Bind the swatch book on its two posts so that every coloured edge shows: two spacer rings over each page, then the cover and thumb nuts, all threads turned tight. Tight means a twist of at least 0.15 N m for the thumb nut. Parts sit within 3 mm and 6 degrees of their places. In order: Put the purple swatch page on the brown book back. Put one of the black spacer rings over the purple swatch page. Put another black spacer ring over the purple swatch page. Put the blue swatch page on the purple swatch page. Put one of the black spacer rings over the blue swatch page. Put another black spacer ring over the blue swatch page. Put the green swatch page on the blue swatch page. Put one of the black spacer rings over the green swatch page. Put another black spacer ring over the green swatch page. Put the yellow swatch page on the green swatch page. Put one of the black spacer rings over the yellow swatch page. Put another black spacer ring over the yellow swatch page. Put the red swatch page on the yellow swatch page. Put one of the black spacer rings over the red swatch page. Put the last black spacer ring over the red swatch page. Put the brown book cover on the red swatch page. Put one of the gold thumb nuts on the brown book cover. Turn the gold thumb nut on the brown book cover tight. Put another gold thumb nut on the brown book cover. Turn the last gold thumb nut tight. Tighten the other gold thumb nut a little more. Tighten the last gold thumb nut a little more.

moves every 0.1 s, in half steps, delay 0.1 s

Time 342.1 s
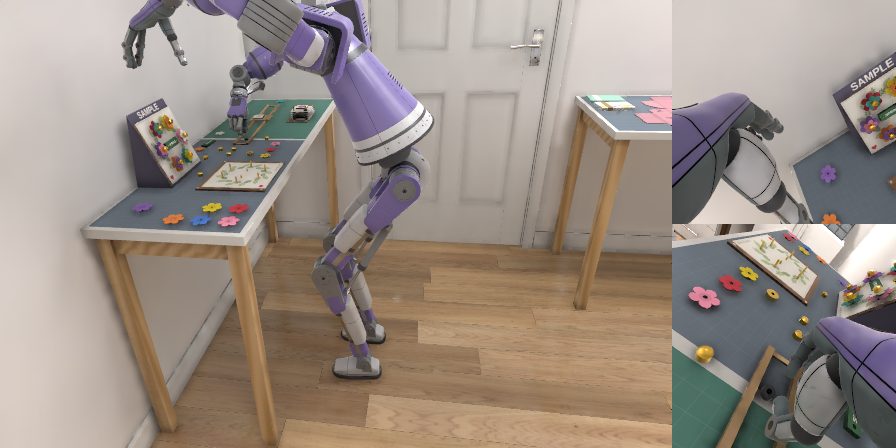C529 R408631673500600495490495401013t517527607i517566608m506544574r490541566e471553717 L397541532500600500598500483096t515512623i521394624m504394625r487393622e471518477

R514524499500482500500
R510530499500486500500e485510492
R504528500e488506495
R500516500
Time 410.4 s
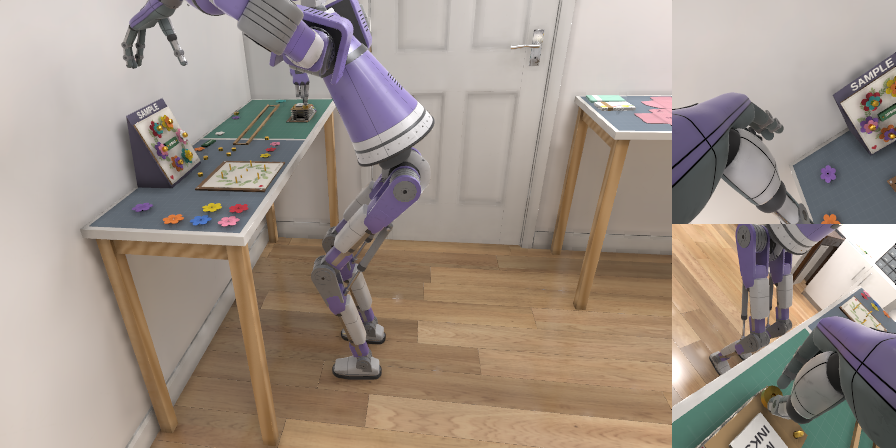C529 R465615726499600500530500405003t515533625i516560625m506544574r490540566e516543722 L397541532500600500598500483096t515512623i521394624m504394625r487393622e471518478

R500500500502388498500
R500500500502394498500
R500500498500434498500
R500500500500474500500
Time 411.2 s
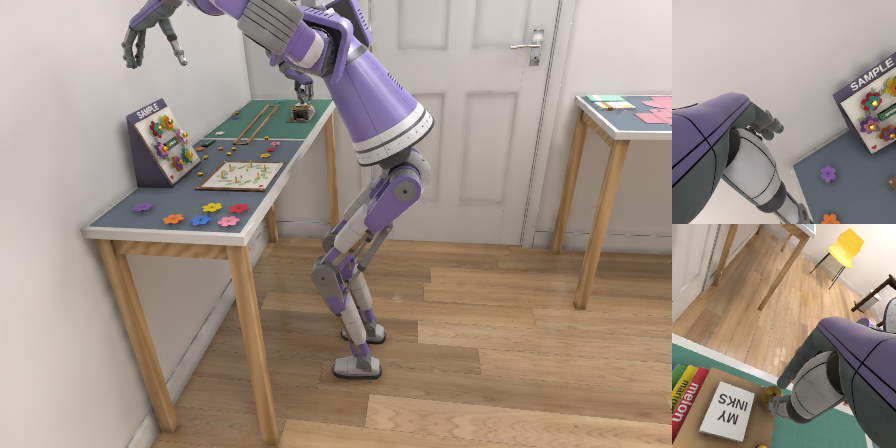C529 R465615726500600500594500465003t515533625i516560625m506544574r490540566e508545723 L397541532500600500598500483096t515512623i521394624m504394625r487393622e471518478

R500516500500544500500
R500508500500586500500
R500508500500608500500
R500508502500614500500t500500499
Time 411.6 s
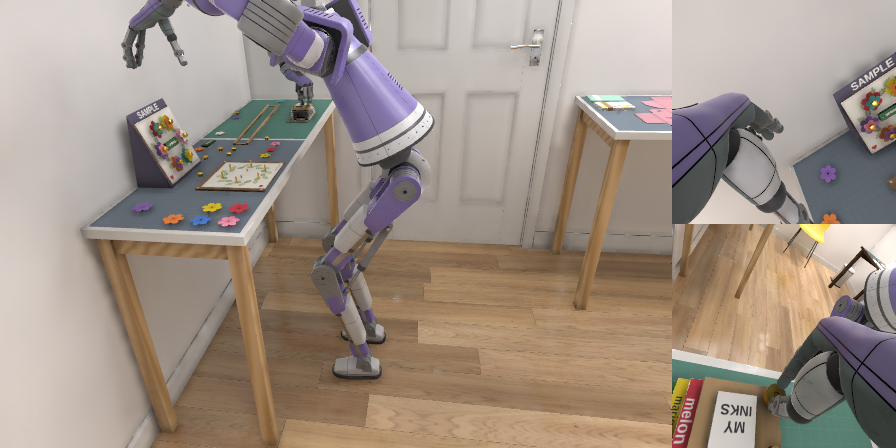C529 R465617726500600500579500439003t515533625i516560625m506544574r490540566e508545723 L397541532500600500598500483096t515512623i521394624m504394625r487393622e471518478

R500506502500616500500e551488491 Le500500500
R500506502498616500500
R498506502498616502500t502501500
R500506502500612500500
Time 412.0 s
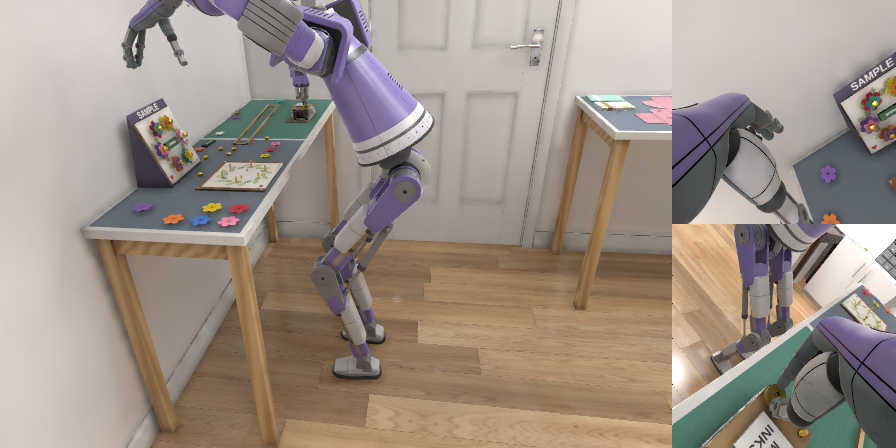C529 R465617726500600500509500400004t514533624i516560625m506544574r490540566e518542722 L397541532500600500598500483096t515512623i521394624m504394625r487393622e471518478

R500506502500612500500
R502506502500614500500e578470464
R502506502500616500500
R502506502500608502500i500501501
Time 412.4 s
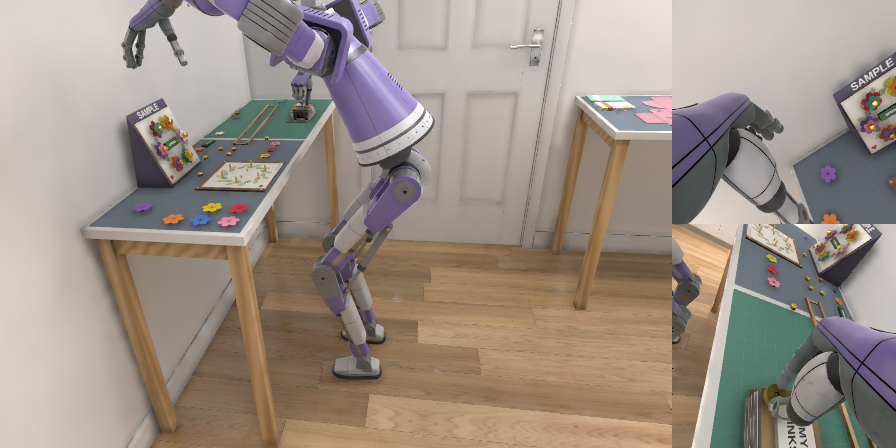C529 R464617726501600500435501424004t515533624i516560625m506544574r490540566e534536716 L397541532500600500598500483096t515512623i521394624m504394625r487393622e471518478

R502496502500570502500
R502490502500522502500t502502501
R500492502500468500500t501501500
R498494500500426500500
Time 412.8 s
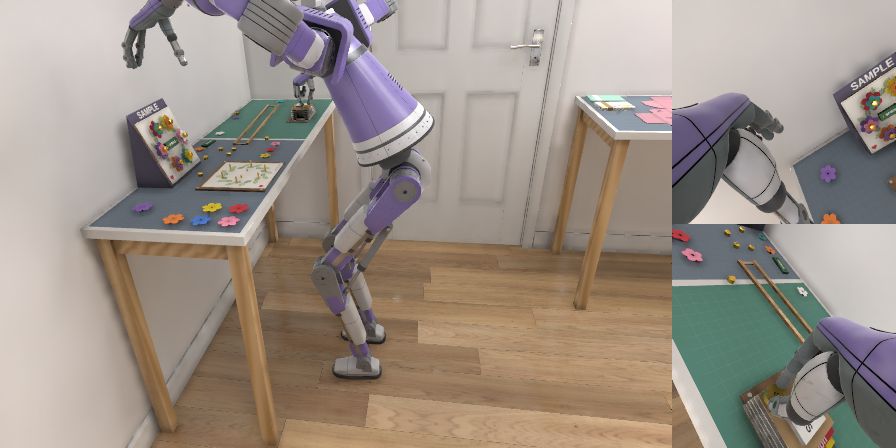C529 R465616727500600500407500464003t516534624i516561626m506544574r490540566e542530710 L397541532500600500598500483096t515512623i521394624m504394625r487393622e471518478

R498498500500406500500t499499500
R498500500500404500500i500499499
R500500498500404500500
R500500498500402500500
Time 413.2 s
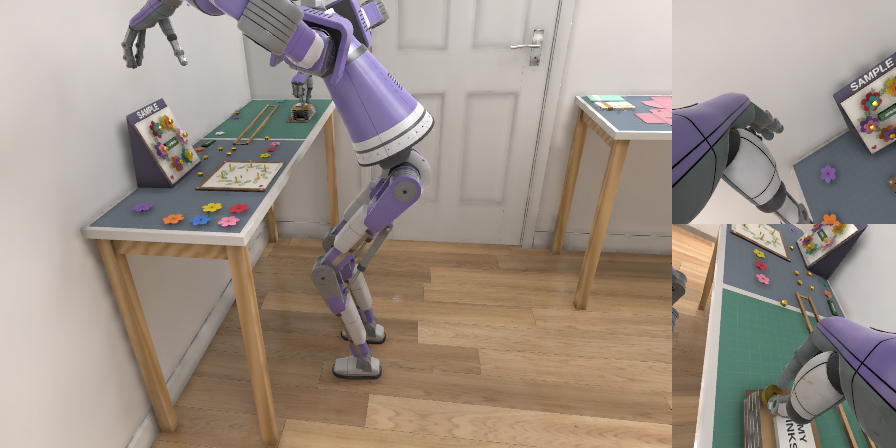C529 R465615727500600500443500418003t515534624i516560626m506544574r490540566e533537716 L397541532500600500598500483096t515512623i521394624m504394625r487393622e471518478

R500500498500402498500
R498500498500402498500
R500502500500404498500
R500502500500402498500
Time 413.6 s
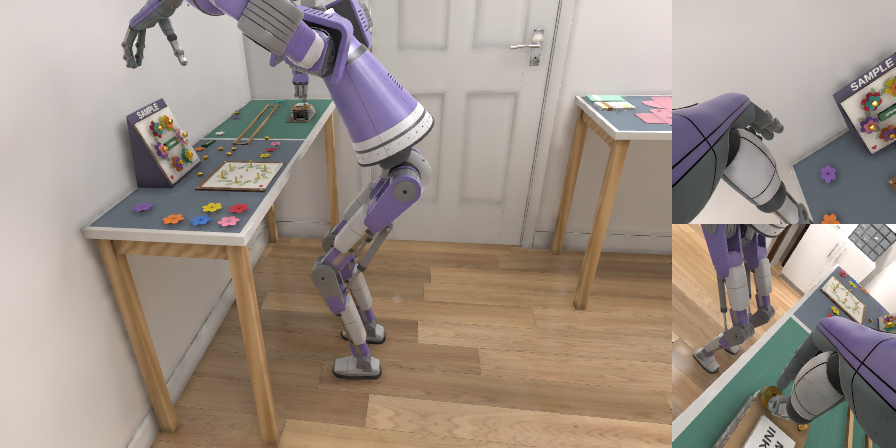C529 R465615726499600500501500400003t515533625i516559625m506544574r490540566e519541721 L397541532500600500598500483096t515512623i521394624m504394625r487393622e471518478

R500500500500404498500
R500500498502404500500
R500500498502402500500
R502500500500408498500
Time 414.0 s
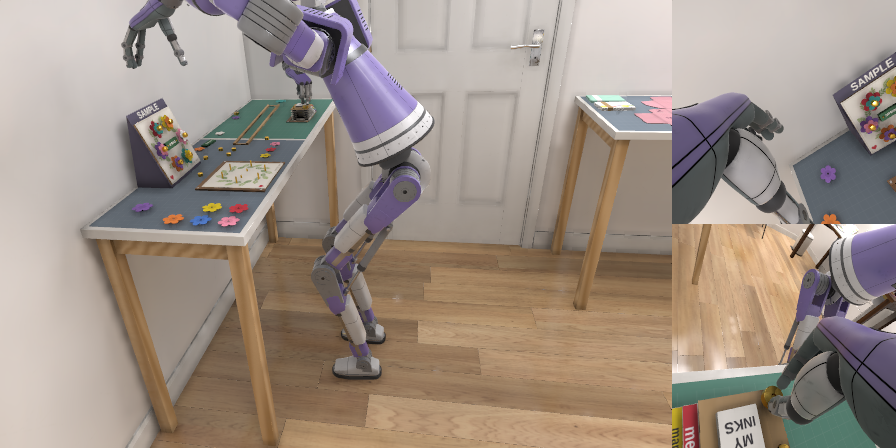C529 R465615726500600500572500431003t515533625i516559625m506544574r490540566e510545723 L397541532500600500598500483096t515512623i521394624m504394625r487393622e471518478

R500502500500444498500
R500502500
hold
R500500500500500500500
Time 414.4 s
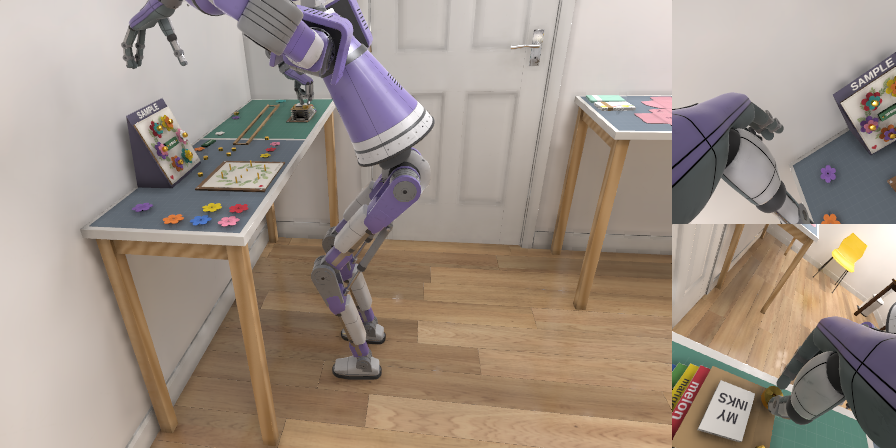C529 R465615726500600500595500467003t515533625i516559625m506544574r490540566e507546723 L397541532500600500598500483096t515512623i521394624m504394625r487393622e471518478

hold
hold
R500508500
R500516498500508500500
R500514498500546500500
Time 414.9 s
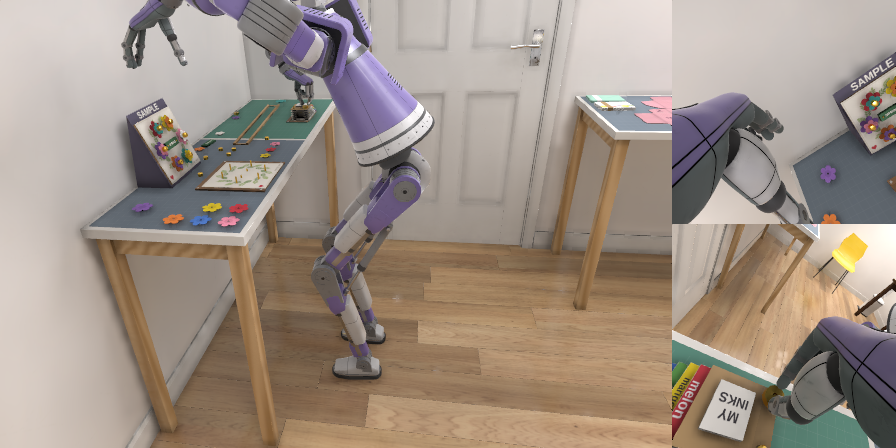C529 R465616726500600500594500467003t515533625i516559625m506544574r490540566e507546723 L397541532500600500598500483096t515512623i521394624m504394625r487393622e471518478

R498508500500586500500
R498508502500606500500
R500508502500614500500i499502501
R500508502500616500500e551486491 Le500500500
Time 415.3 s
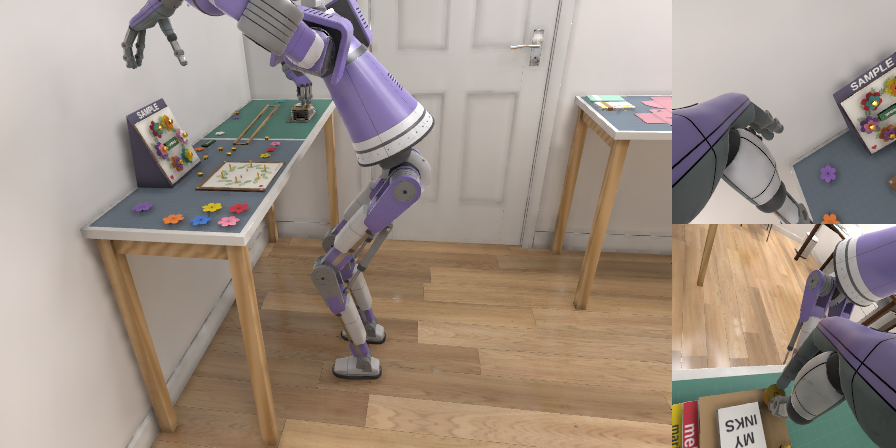C529 R465617726501600500559500419003t515533624i516559625m506544574r490540566e509545723 L397541532500600500598500483096t515512623i521394624m504394625r487393622e471518478

R500508502500612500500
R500508502500614502500
R500508502500616500500t501500500
R500508502500616500500
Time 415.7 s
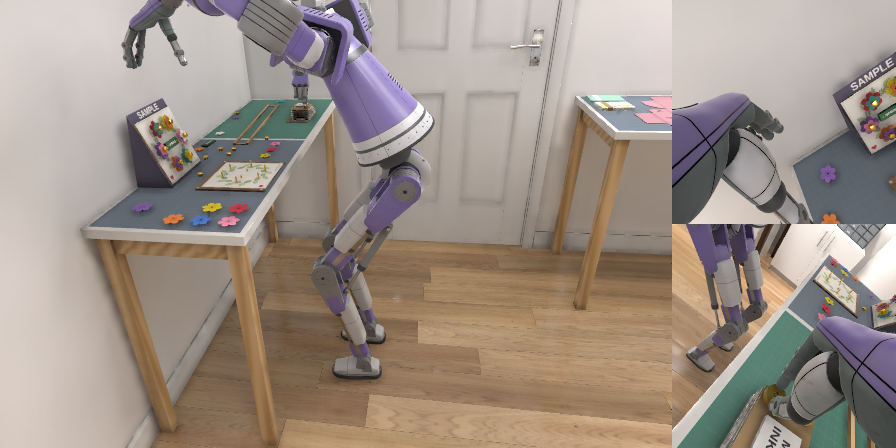C529 R465617726500600500493500400003t514533624i516559625m506544574r490540566e521541721 L397541532500600500598500483096t515512623i521394624m504394625r487393622e471518478

R502508502500614500500e580472464
R502508502500614502500t502501500i500503501e577468460
R502506502500604502500
R502496502498568502500i499503501
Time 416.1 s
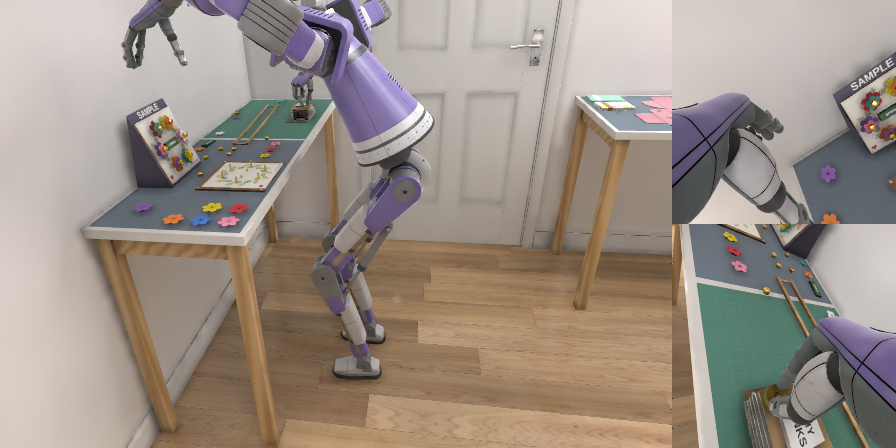C529 R464617726501600500416501445003t514534624i516560626m506544574r490540566e537534714 L397541532500600500598500483096t515512623i521394624m504394625r487393622e471518478

R502490500498522502500t502500500
R500490500500468500500i499502500
R500496500502426500500t499500500i500499499
R498500500500406500500i500498499
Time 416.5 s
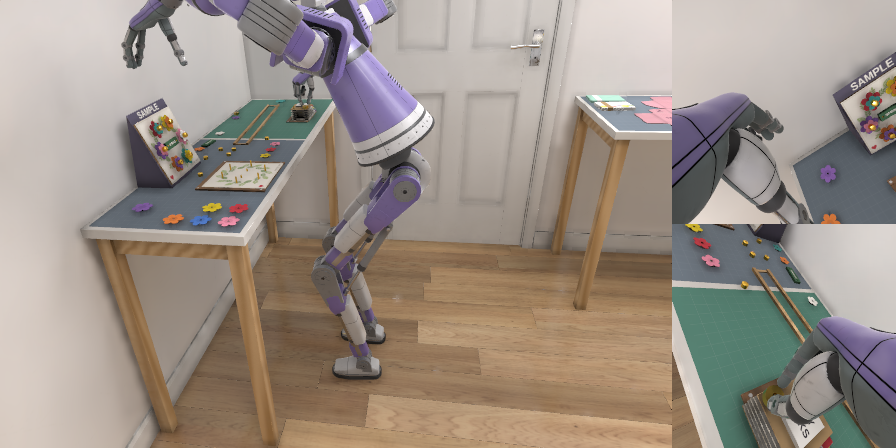C529 R465615726500600500415500448004t516534624i515562626m506544574r490540566e541531711 L397541532500600500598500483096t515512623i521394624m504394625r487393622e471518478

R498500500498402500500
R498500500500402500500
R500500498500402500500
R500500498500402498500
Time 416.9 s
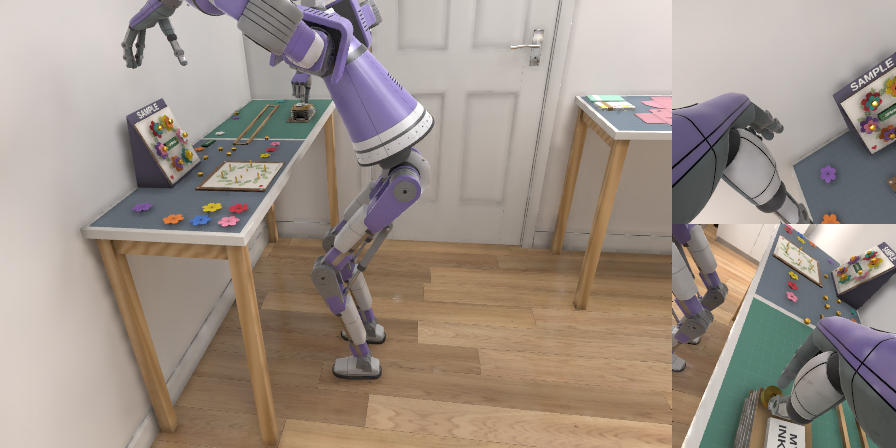C529 R465615726499600500470500405003t515534624i516560625m506544574r490540566e529538718 L397541532500600500598500483096t515512623i521394624m504394625r487393622e471518478

R500500498500404498500
R500502500502402498500
R502502500502402498500
R502500500500402498500
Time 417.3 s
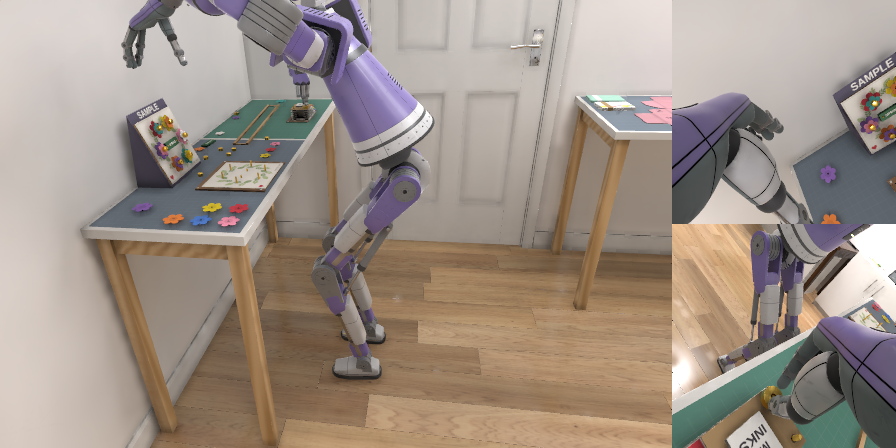C529 R465615726500600500538500408003t515534624i516560625m506544574r490540566e515542722 L397541532500600500598500483096t515512623i521394624m504394625r487393622e471518478

R500500498500404498500
R500500498500404500500
R500502500500408500500
R500500500500442500500
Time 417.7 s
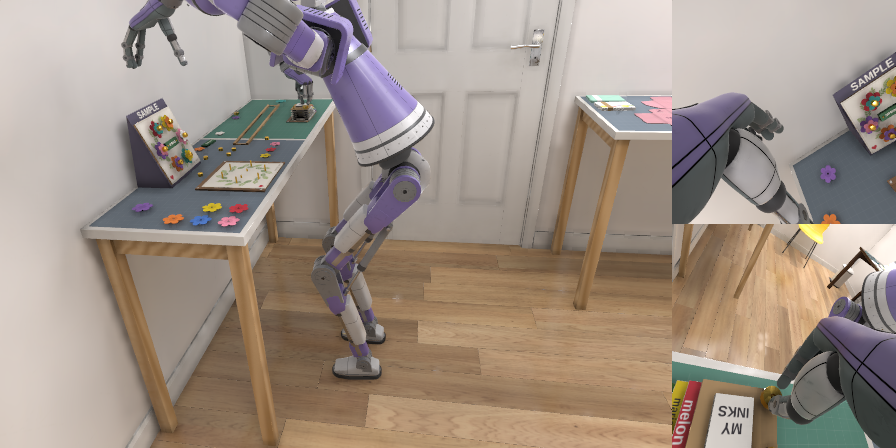C529 R465615726500600500589500455003t515534624i516560625m506544574r490540566e508545723 L397541532500600500598500483096t515512623i521394624m504394625r487393622e471518478

R500500500502480500500
hold
hold
R500510500
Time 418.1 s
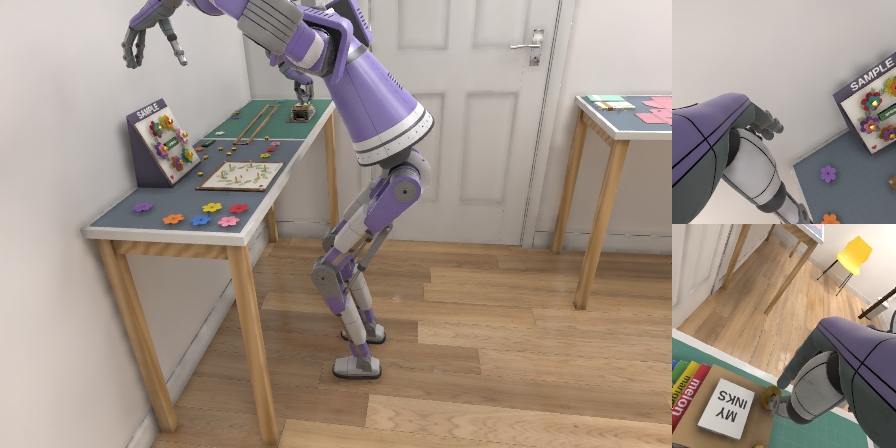C529 R465615726500600501595500470003t515534624i516560625m506544574r490540566e508545723 L397541532500600500598500483096t515512623i521394624m504394625r487393622e471518478

R500518500500508500500
R500514500500544500500
R500508500500586500500t500499500
R500508500498608500500
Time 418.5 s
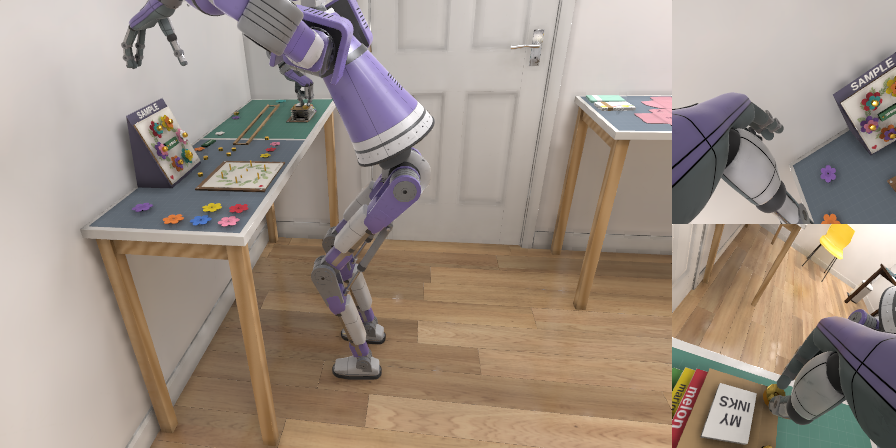C529 R465617726500600501587501451003t514534624i516560625m506544574r490540566e507546723 L397541532500600500598500483096t515512623i521394624m504394625r487393622e471518478

R498508502498614500500
R498508502500614500500t501500500e545486493 Le500500500
R500508502500612500500e557486490
R500508502500614500500t502499501i500501501e568480483
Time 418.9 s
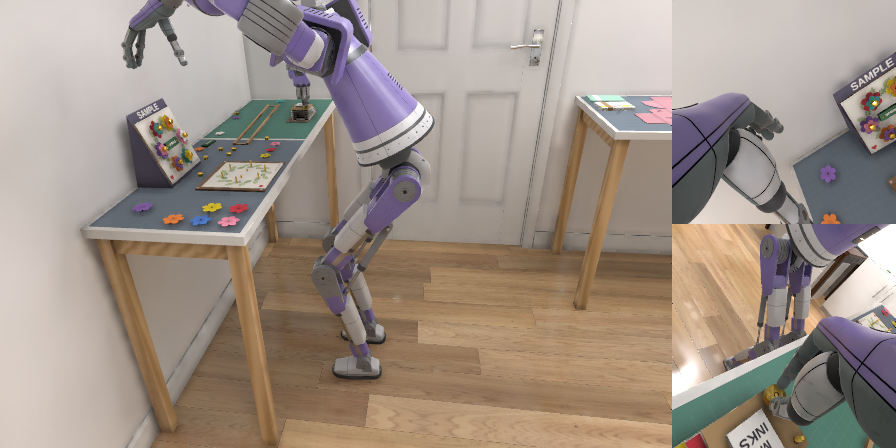C529 R465617726500600501526501403003t514534624i516560625m506544574r490540566e514543723 L397541532500600500598500483096t515512623i521394624m504394625r487393622e471518478

R500508502500614500500
R500508502500616500500
R502508502498616502500
R502508502498614502500i499502500
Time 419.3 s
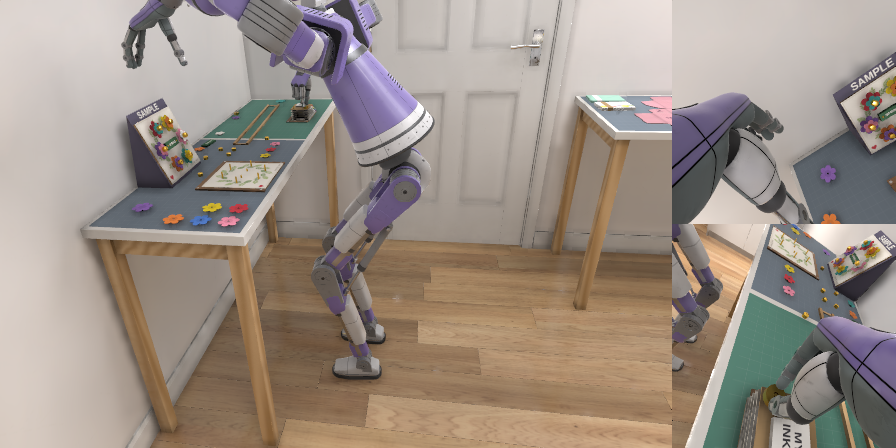C529 R464617726501600501456501410003t515534624i516559626m506544574r490540566e528538718 L397541532500600500598500483096t515512623i521394624m504394625r487393622e471518478

R504506502500606500500
R502498502500568500500t502499500
R502490500500520502500
R500490500500462502500
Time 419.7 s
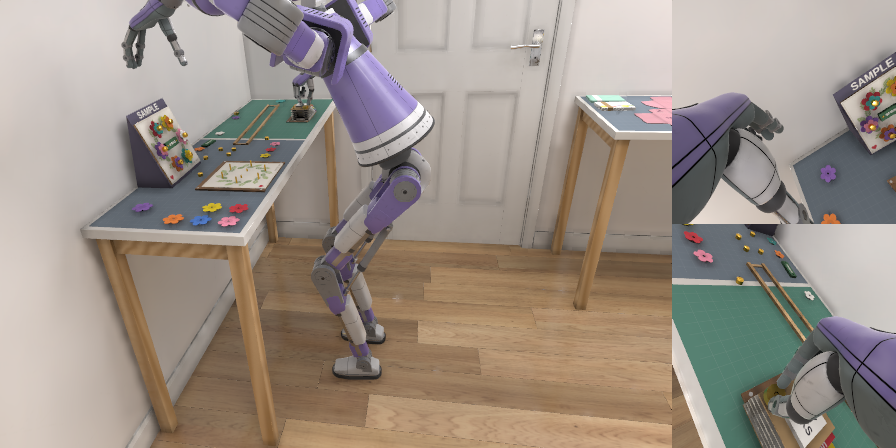C529 R465616727501600500409501459004t516533625i515561626m506544574r490540566e540529712 L397541532500600500598500483096t515512623i521394624m504394625r487393622e471518478

R498496500500418500500t499500500
R498500500498396500500i500499500
R498500500498390500500t499501500
R500500498500388500500
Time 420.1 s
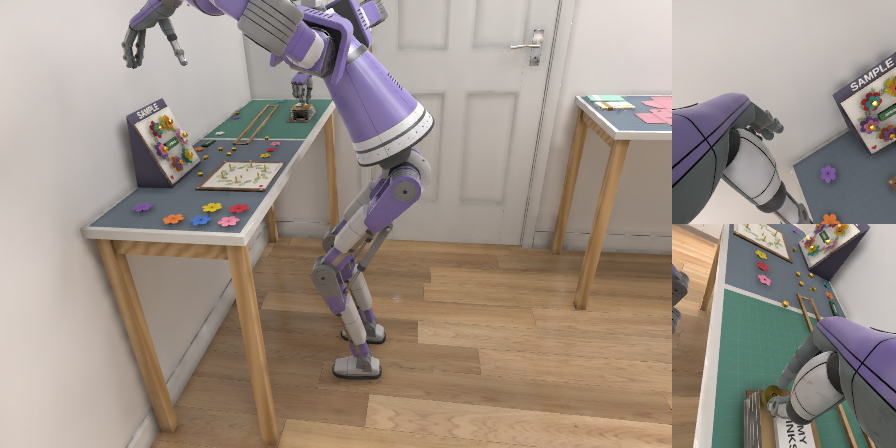C529 R465616727500600500445500416004t515533625i515560626m506544574r490540566e534535716 L397541532500600500598500483096t515512623i521394624m504394625r487393622e471518478

R500500498500388498500
R500500498500390498500
R500500498500390498500
R500500500500392498500
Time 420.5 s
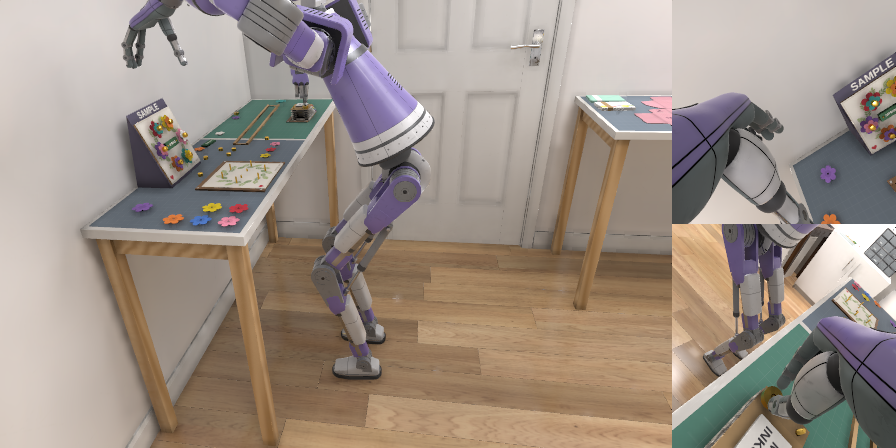C529 R465615726499600500523500403003t515534625i516560626m506544574r490540566e518541722 L397541532500600500598500483096t515512623i521394624m504394625r487393622e471518478

R500500500500390498500
R500502500502390500500
R502502500502398500500
R502500498500434498500
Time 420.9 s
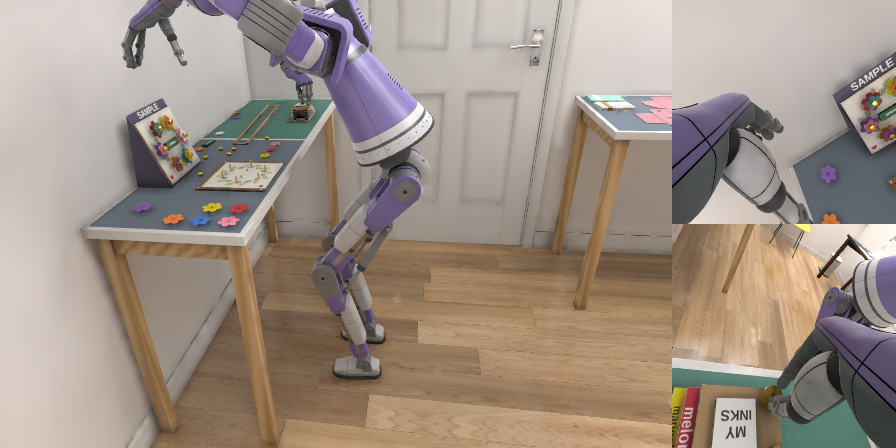C529 R465615726499600500585501447003t515534625i516560626m506544574r490540566e509545723 L397541532500600500598500483096t515512623i521394624m504394625r487393622e471518478

R500500498500474498500
hold
hold
R500508500
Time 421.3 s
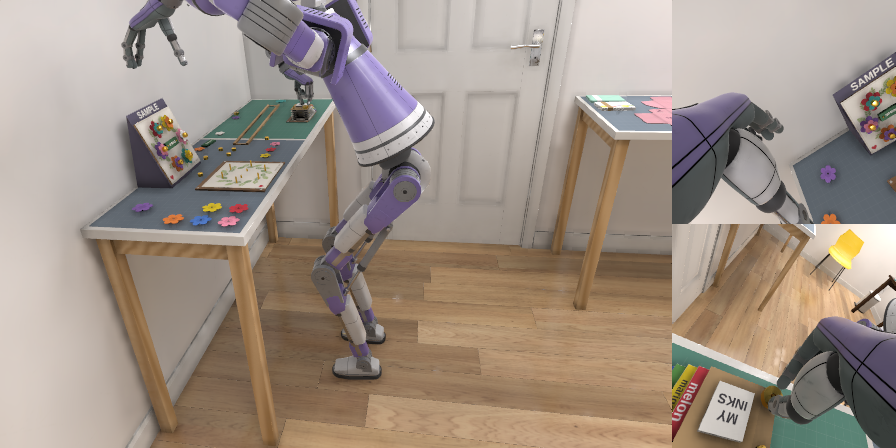C529 R465615726500600500594500465003t515534625i516560626m506544574r490540566e507546723 L397541532500600500598500483096t515512623i521394624m504394625r487393622e471518478

R500516500500508500500
R500514502500546500500
R500508502500586500500
R498508502500608500500i500501500
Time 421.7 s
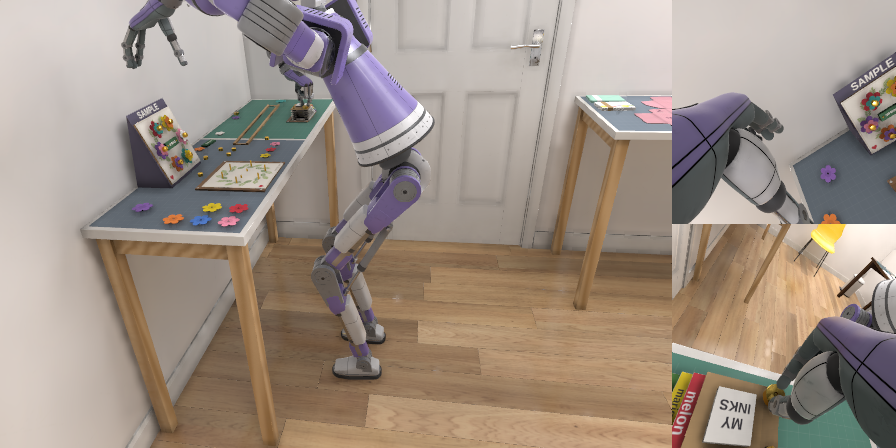C529 R465617726500600500584500446003t515534624i516560625m506544574r490540566e507546723 L397541532500600500598500483096t515512623i521394624m504394625r487393622e471518478

R498508502500614500500
R500508502500614500500e551482493
R500508502500614500500e560478488
R500508502500616500500e568476483
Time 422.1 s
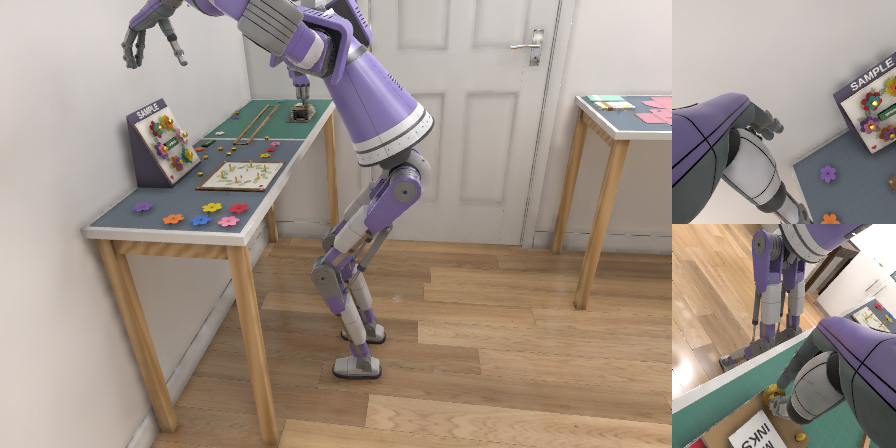C529 R465617726501600500521500402003t514534624i516560625m506544574r490540566e514543723 L397541532500600500598500483096t515512623i521394624m504394625r487393622e471518478

R500508504500616500500
R502508502500616500500
R502508502500614500500t501499500
R502508502500616502500i499502501
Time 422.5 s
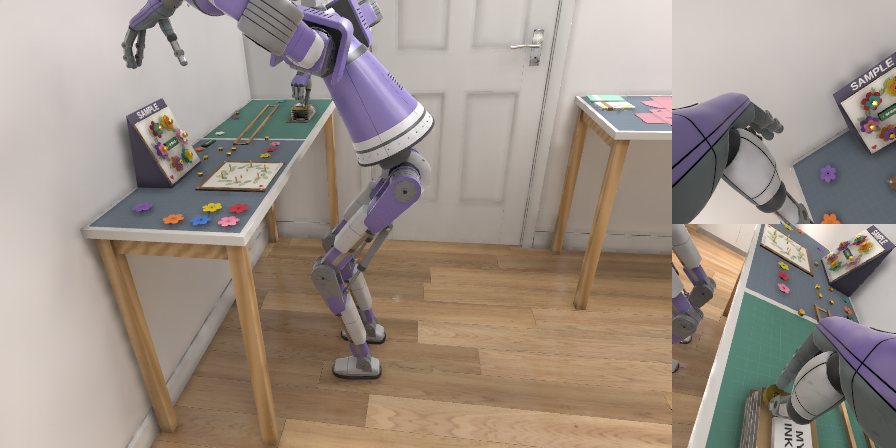C529 R464617726501600500442501418003t514534624i516560625m506544574r490540566e529536718 L397541532500600500598500483096t515512623i521394624m504394625r487393622e471518478

R504506502500606502500t502500500
R504498502500570502500t502500500
R502492502500520500500
R498492502500468500500
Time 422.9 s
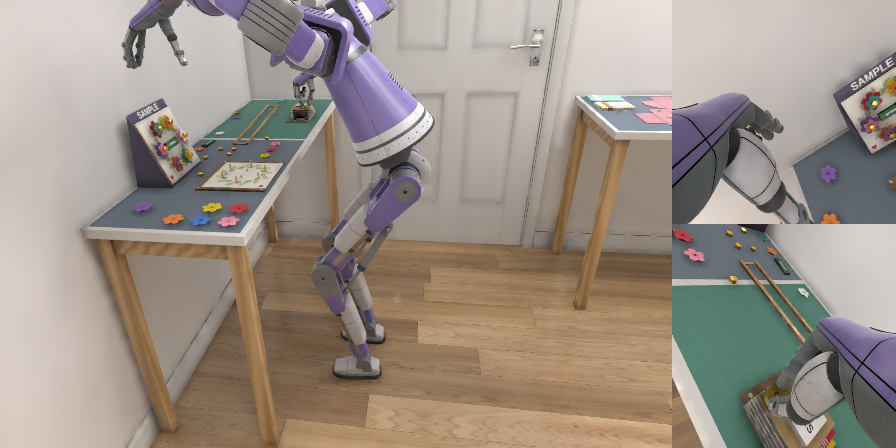C529 R465617726500600500407500463004t515533624i515561626m506544574r490540566e540528711 L397541532500600500598500483096t515512623i521394624m504394625r487393622e471518478

R498496500500428500500t499500500i500500499
R498498500500406500500i500499499
R500500500500404500500
R500500498498402500500
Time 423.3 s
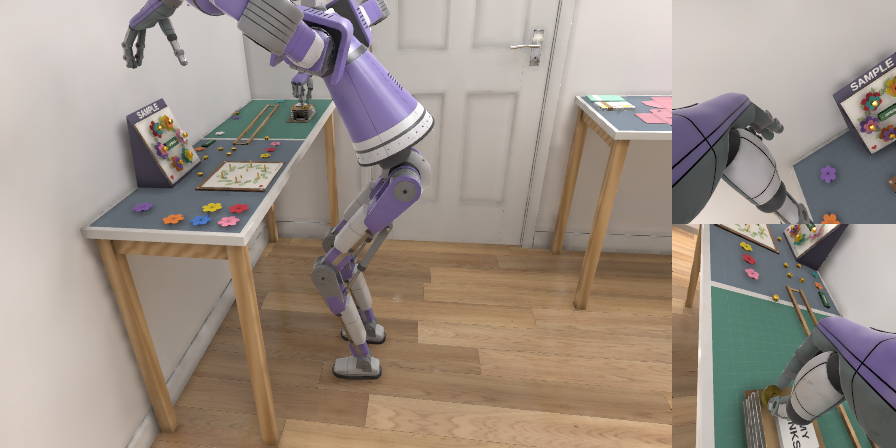C529 R465615727500600500436500423004t515533624i516560625m506544574r490540566e535533715 L397541532500600500598500483096t515512623i521394624m504394625r487393622e471518478

R500500498500404498500
R500500498500402498500
R500502500500402498500
R500502500500402498500
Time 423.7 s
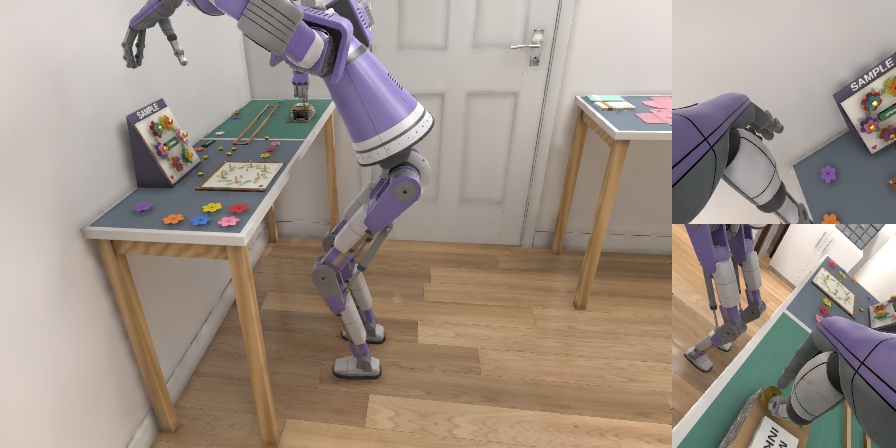C529 R465615726500600500501500400004t515533624i516560625m506544574r490540566e522539721 L397541532500600500598500483096t515512623i521394624m504394625r487393622e471518478

R500500498500402498500
R500500498500404500500
R500502500502404500500
R500502500502404500500
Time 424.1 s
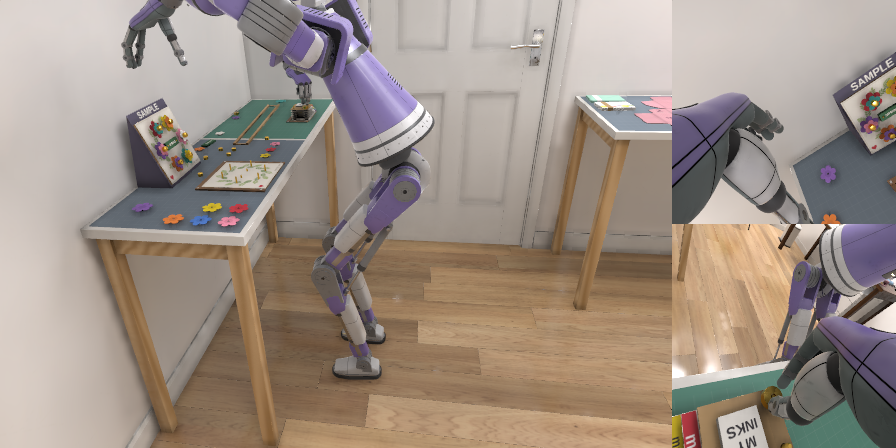C529 R465615726500600499565500424004t515533624i516560625m506544574r490540566e511544723 L397541532500600500598500483096t515512623i521394624m504394625r487393622e471518478

R502500500502408498500
R500500500500442498500
R500500500500478500500
hold
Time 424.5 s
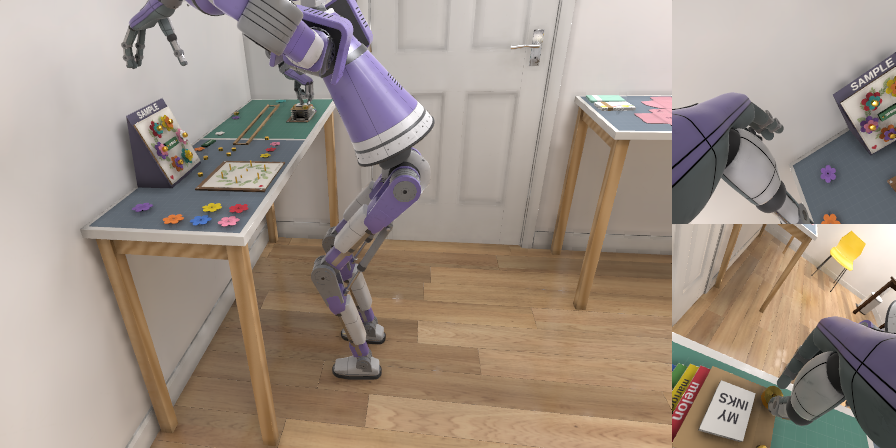C529 R465615726500600500594500466004t515533624i516560625m506544574r490540566e507545723 L397541532500600500598500483096t515512623i521394624m504394625r487393622e471518478

hold
R500510498
R500518498500508500500
R500516500500546500500
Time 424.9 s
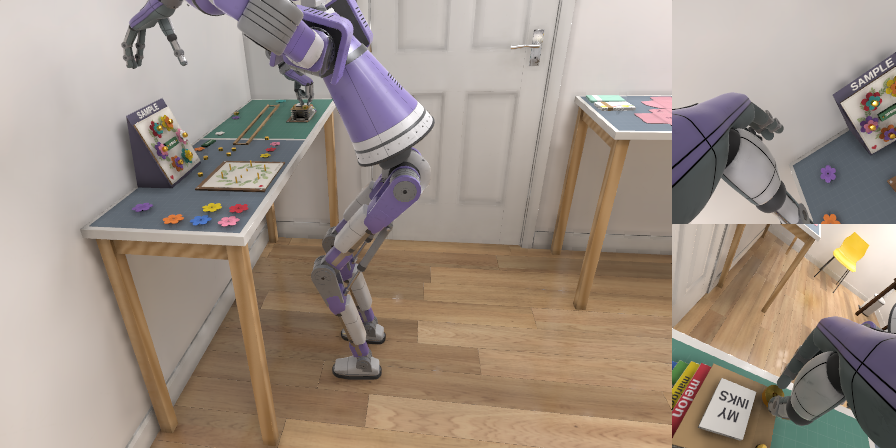C529 R465617726500600500595500467004t515533624i516560625m506544574r490540566e507546723 L397541532500600500598500483096t515512623i521394624m504394625r487393622e471518478

R500510500500586500500
R498508500500608500500
R498508502500614500500i500501501
R498508502500616500500t501501500e547484493 Le500500500
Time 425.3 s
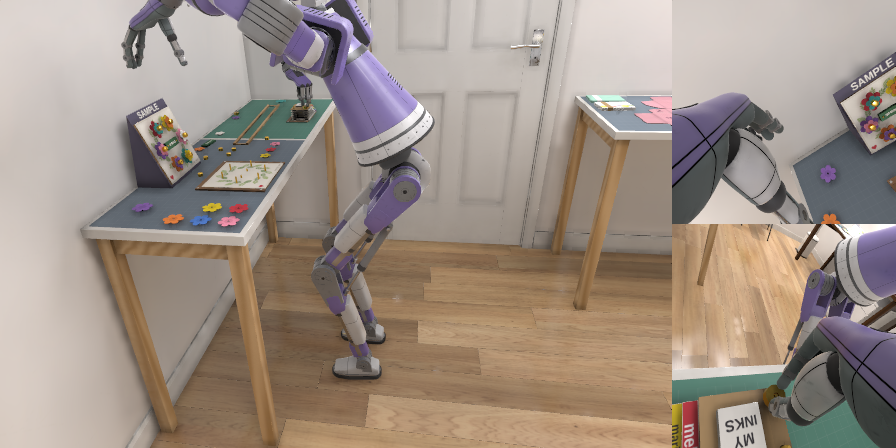C529 R465617726500600501560500420004t514533624i516559625m506544574r490540566e509544723 L397541532500600500598500483096t515512623i521394624m504394625r487393622e471518478

R500508502500614500500
R500510504500616502500i499502501
R500510504500614500500
R502510504500616500500t502502500
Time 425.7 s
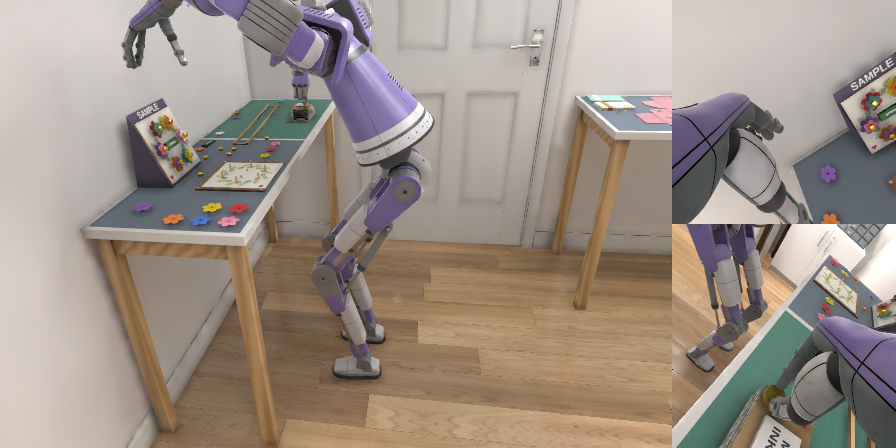C529 R464617726500600500483501402003t514533624i516559625m506544574r490540566e521540721 L397541532500600500598500483096t515512623i521394624m504394625r487393622e471518478

R502510504500614500500i499503501
R502510504500614502500
R502508502500606502500
R502498502498572500500t503501500
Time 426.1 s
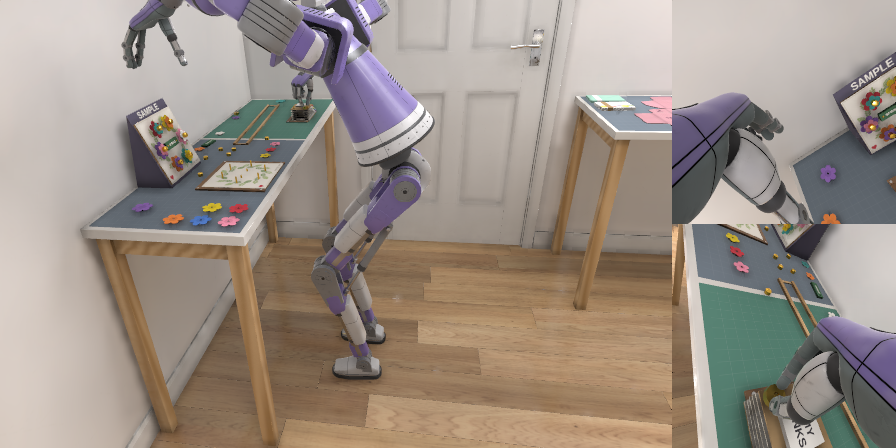C529 R464617726500600500423501436003t514534624i516559626m506544574r490540566e535531715 L397541532500600500598500483096t515512623i521394624m504394625r487393622e471518478

R502490500498530500500
R500490500t503499501
Rt499499500i500499499
Ri500498499
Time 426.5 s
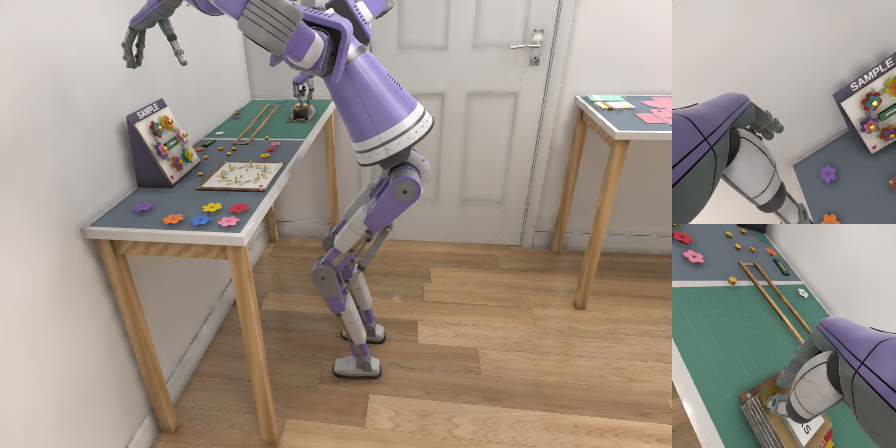C529 R464616727500600500407500463003t517534625i515562626m506544574r490540566e539526711 L397541532500600500598500483096t515512623i521394624m504394625r487393622e471518478

hold
Rt499497500i500502500
Rt500492500i500508500
Rt500488500i500512500
hold
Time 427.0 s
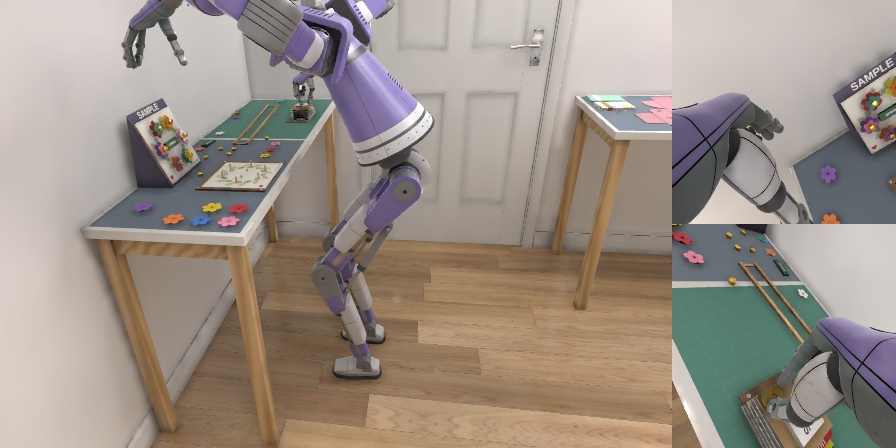C529 R465616727500600500407500463010t515529624i516565625m506544574r490540566e539526711 L397541532500600500598500483096t515512623i521394624m504394625r487393622e471518478

hold
hold
hold
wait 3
R500496502500502500500
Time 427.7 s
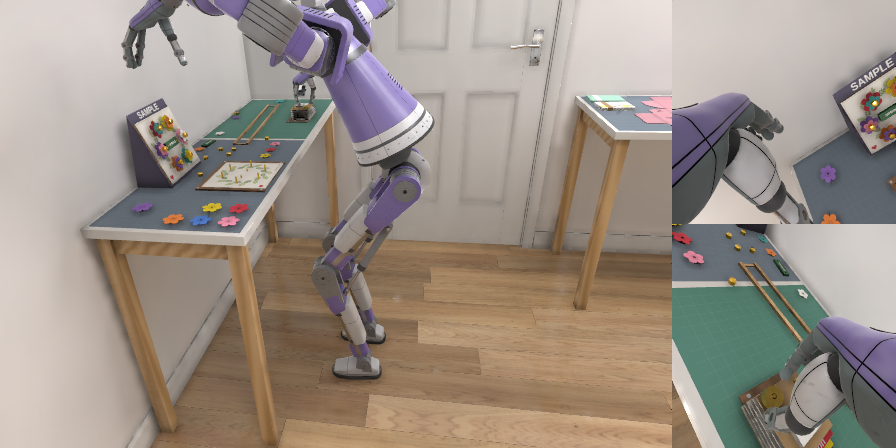C529 R465616727500600500407500463021t515522624i516572625m506544574r490540566e540526711 L397541532500600500598500483096t515512623i521394624m504394625r487393622e471518478

R499480512500510500500
R495464526500518502500
R491468551498528502500
R486482573498534502500
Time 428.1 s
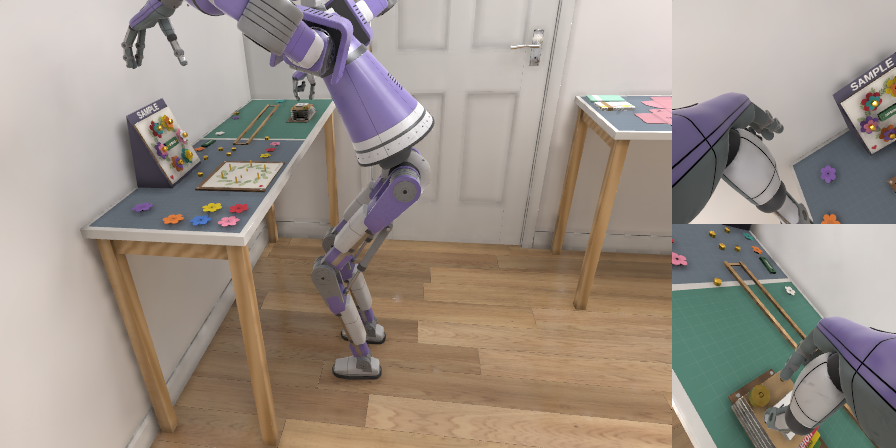C529 R464611730499600499404499472021t515521624i516572625m506544574r490540566e540524710 L397541532500600500598500483096t515512623i521394624m504394625r487393622e471518478

R483496583498538502500
R483502585498540502500
R479506582498540500500
R472508580498540500500
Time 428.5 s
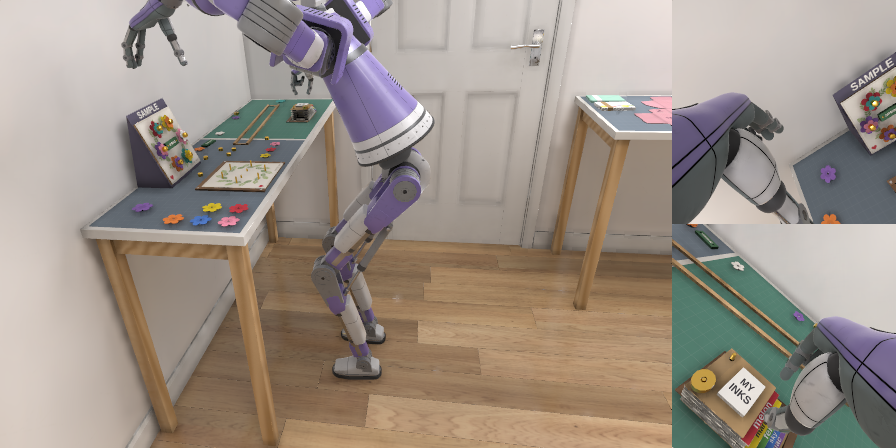C529 R460610747498600497400498499021t515521624i516572625m506544574r490540566e537526713 L397541532500600500598500483096t515512623i521394624m504394625r487393622e471518478

R458510574500540502500
R445510563500540502500
R433508547500540502500
R424508534500540500500
